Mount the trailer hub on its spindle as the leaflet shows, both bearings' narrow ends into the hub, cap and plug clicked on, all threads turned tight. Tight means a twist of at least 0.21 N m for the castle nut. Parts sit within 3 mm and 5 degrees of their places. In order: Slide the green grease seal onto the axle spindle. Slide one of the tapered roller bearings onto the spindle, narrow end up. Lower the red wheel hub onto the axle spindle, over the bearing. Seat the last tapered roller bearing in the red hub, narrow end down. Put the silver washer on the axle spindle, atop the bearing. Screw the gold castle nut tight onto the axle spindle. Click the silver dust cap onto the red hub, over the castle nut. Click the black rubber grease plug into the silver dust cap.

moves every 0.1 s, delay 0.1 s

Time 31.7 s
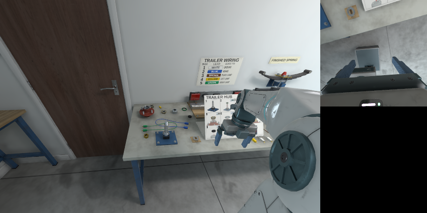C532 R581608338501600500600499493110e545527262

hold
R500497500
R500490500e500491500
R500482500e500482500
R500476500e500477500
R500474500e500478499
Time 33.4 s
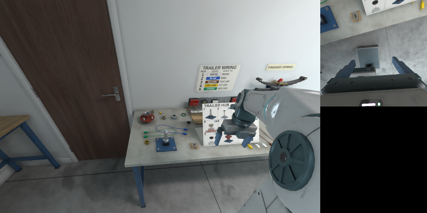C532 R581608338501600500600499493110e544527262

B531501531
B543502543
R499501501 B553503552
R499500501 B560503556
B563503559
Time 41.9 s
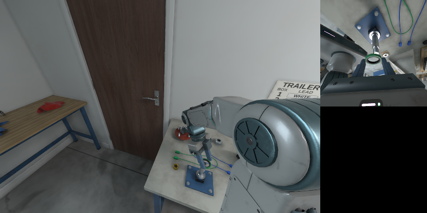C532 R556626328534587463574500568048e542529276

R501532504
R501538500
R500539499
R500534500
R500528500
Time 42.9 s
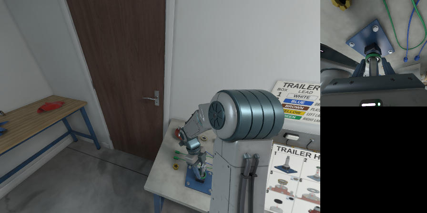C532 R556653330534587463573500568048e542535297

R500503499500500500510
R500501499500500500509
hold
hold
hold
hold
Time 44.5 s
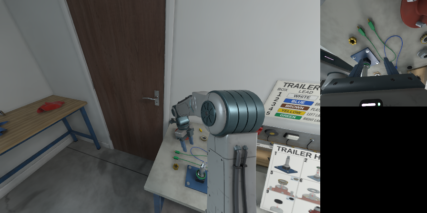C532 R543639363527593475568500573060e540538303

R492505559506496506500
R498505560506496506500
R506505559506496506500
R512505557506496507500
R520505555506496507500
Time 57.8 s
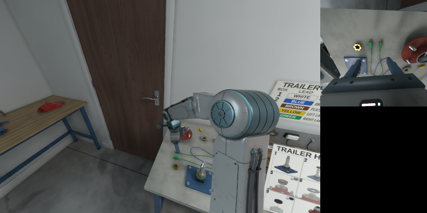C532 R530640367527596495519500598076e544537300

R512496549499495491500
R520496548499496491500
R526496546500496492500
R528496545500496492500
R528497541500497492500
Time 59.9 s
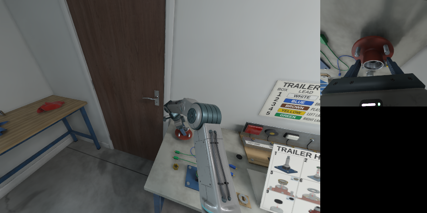C532 R548652408550587496508500600076e542565335

R500501500500500500460
R500501500500500500490
R500501500500500500490
R500501500500500500490
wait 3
R500488499
R499473496
R498455487500501500500
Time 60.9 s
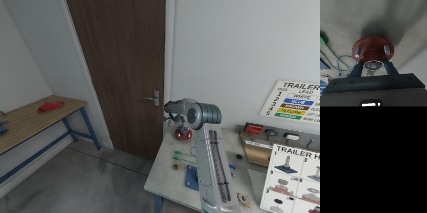C532 R547651408550587496508500600059e542564334

R495447477501502499500
R491448466501503499500e502467468
R489456458500504499500e502466464
R491465452500504500500e499467461
R492472449500504500500
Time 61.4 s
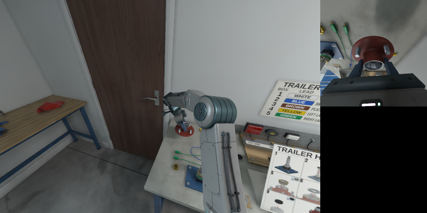C532 R545630394549587494512500599059e543550320

R494475448500504499500
R497475448500505499500
R502475448500505499500
R506474448500504499500
R510474448500504499500
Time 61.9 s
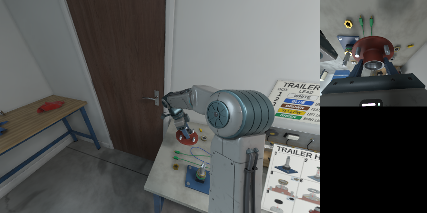C532 R543620367549587490520500598059e542535297

R514475450500505500500
R518476451500505500500
R520477452500504499500
R519483455500504499500
R516491461500503499500
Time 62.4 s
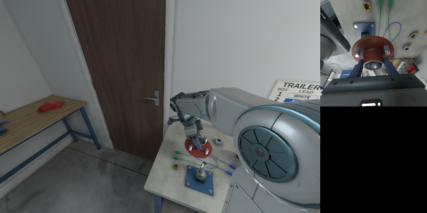C532 R551610341548587486527500596059e541528269

R511502476500502499500
R504509489
R500506498
R499499500
hold
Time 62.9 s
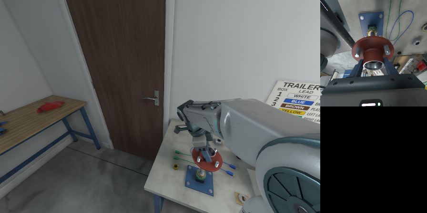C532 R556613330548587485530500595059e540527259

hold
R499508500
R500521500
R500532499
R500534500
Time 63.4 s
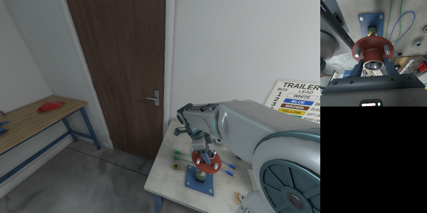C532 R557618330548587485530500595059e540527262

R499530499
R499522499
R499515499
R499511499
R499510500
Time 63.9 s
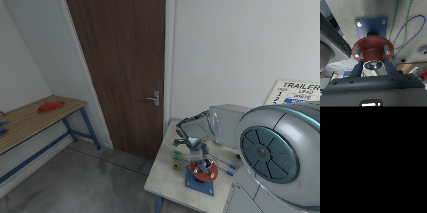C532 R557634330548587485530500595059e542528272

R499509499
R499503499
R500502499500500500515
hold
hold
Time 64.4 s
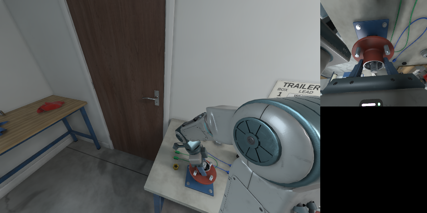C532 R557640330548587486530499595060e542529276

hold
hold
hold
R500487500500504501500
R500473501501508503500
R500464507502514505500
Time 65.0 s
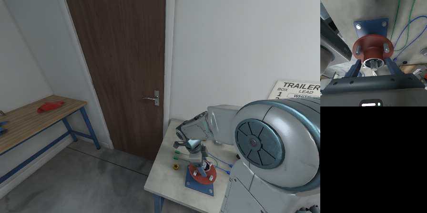C532 R557636330546587484533500594074e542529275

R500466517503519507500
R501485532504522507500
R503506543504522507488
R505519550505521506500
R507521550506521506500
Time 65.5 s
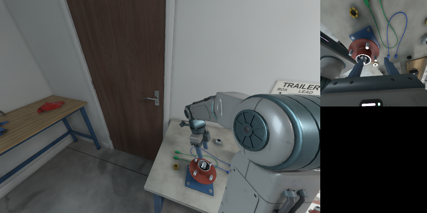C532 R557628345528593477564500577062e545530280

R509521549507521506500
R512521549507521505500
R515521548507521504500
R518521547508521504500
R521521546508521503500
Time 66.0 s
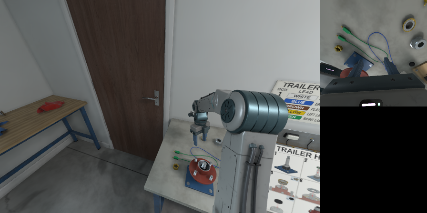C532 R563639371510598481588500547062e553539304

R525521544509520502500e520522528
R529520542509520502500e520522525
R532519539509520502500e518523523
R531519536508519501500
R527519532507517500500
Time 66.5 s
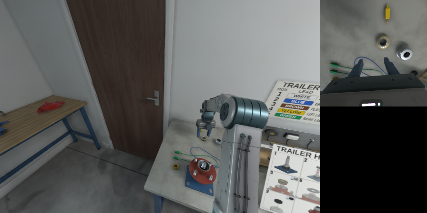C532 R577649393500600493599501511062e562551319

R519518522505512499500
R510516512504507499500
R503509504
R501503501501501500500
hold
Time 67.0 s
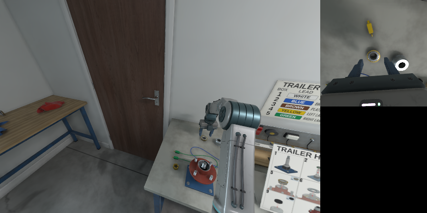C532 R584657401500600500600500495062e566559326

hold
R500509500
R500517501
R500520501
R500515501
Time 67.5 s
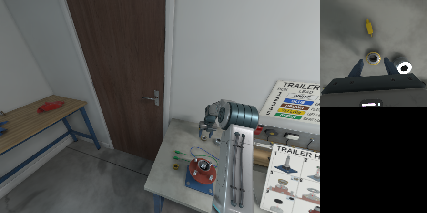C532 R584661402500600500600500495062e566560327

R500508500
R500502500500500500460
R500500500500500500460
R500500500500500500460
hold
R500500500
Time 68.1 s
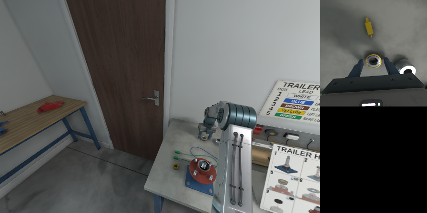C532 R584665402500600500600500495062e567562329

hold
R500500500500500500460
R500500500500500500490
R500500500500500500490
R500500500500500500490
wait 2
R498488497
R494477493
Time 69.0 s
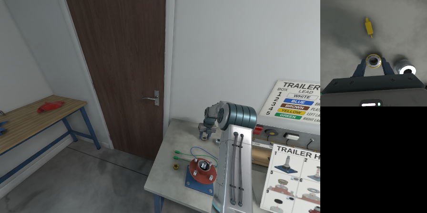C532 R584664402500600500600500495045e567562329

R485470482
R476471472
R472472466
R472474463
R473476462
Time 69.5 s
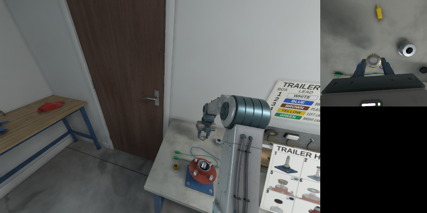C532 R574650389500600501600500495045e561549317

R474475461
R476475460
R479475459
R482475458
R484474457
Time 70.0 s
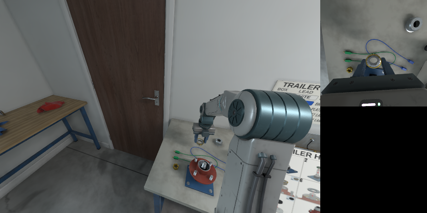C532 R562637368500600500600500495045e552535296

R488475456
R492475454
R495475454
R496477454
R497484457
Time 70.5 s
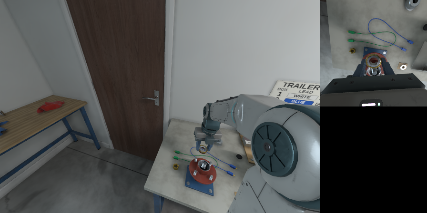C532 R557624344500600501600500495045e545528269

R498493462
R499504476
R499512490
R500510499
hold
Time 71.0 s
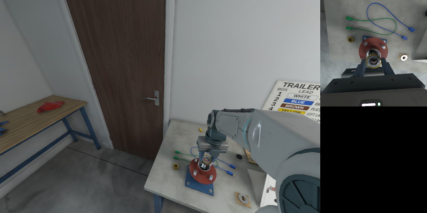C532 R556625330500600500600500495045e540527254

hold
R499511499
R499522499
R499524500
R500518500
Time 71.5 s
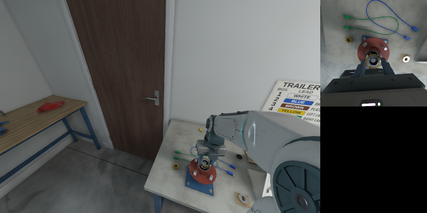C532 R556631330500600500600500495045e541527256

R500509500
R500503500500500500511
hold
R500500499500500500500
hold
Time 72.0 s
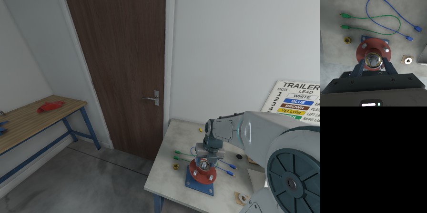C532 R555635330500600500600500495056e542527259

hold
hold
R503488497
R508478490
R518484476500499500500
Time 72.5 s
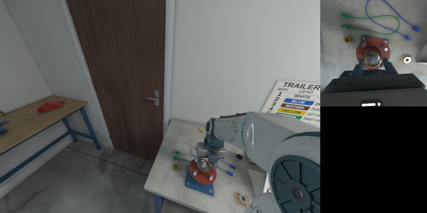C532 R556631329500600500600500495056e541527257

R527500464500499500497
R533514461500499500500
R536521464500499500500
R541525472500498499500
R545526479
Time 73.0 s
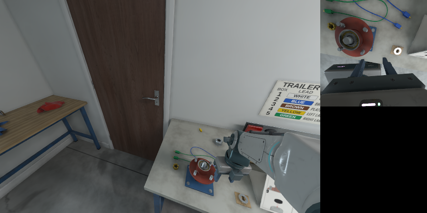C532 R572635312499600501600501497053e539528247

R549525487499499499500
R550525494
R546528498500499499500
R537530499500499499500
R523527500
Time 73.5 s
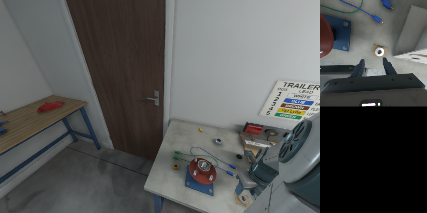C532 R596649307499600500600501500053e549528264

R510522501
R503512500
hold
R500500500
hold
R500502501
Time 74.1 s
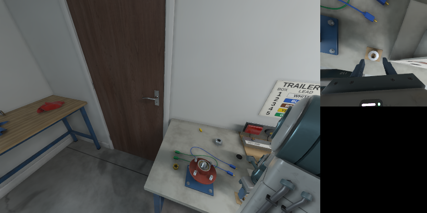C532 R600657307500600500600500500053e556530275

R500510502
R500518503
R500520502
R500517501
R500510500
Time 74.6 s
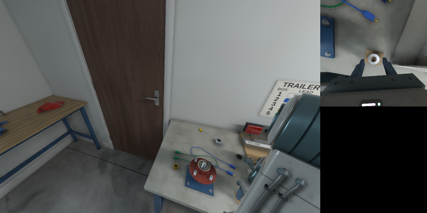C532 R600663308500600500600500500053e560531281

R500503500500500500460
R500500500500500500460
R500500500500500500460
R501501501500500500490
R501501501500500500490
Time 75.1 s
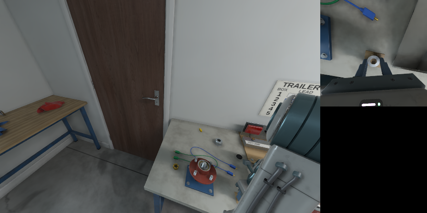C532 R600665308500600500600500500036e562532283

R500501500500500500490
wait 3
R499489501
R497475502500499500500
R491463504
R484458508500498500500
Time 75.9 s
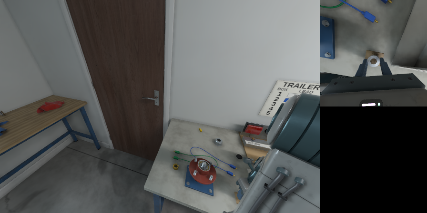C532 R600660309500600500600500500036e558531279

R476458513500496500500
R469462515500495501500
R465468518500495501500
R462473520500495501500
R460476521500495501500
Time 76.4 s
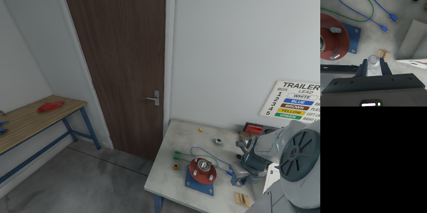C532 R586640315500600501600500507036e546527260

R459476521500495501500
R459476521500494500500
R459478520500494500500
R462485519500495501500
R468494516500495501500
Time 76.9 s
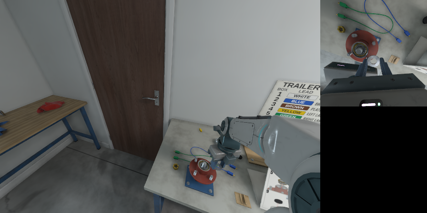C532 R565627326501600500599499517036e542528252

R480506511
R491512505
R498510501
hold
hold
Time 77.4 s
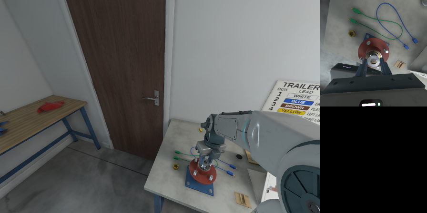C532 R555629330500600500598500521036e542527256

hold
R500505500
R500511500
R500513500
R500511500
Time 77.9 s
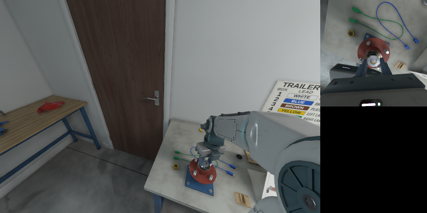C532 R555631330500600500598500521036e542527257

R500506499
R500502500500500500514
hold
hold
hold
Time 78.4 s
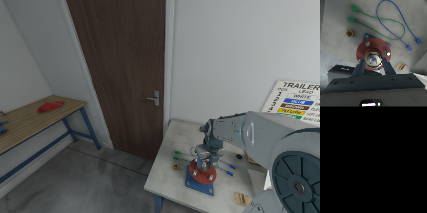C532 R555634330500600500598500521050e543527259

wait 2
R495488503500498500500
R488478507500495500500
R473484514500490500500
R460499521500485500500
R455514526500483500500
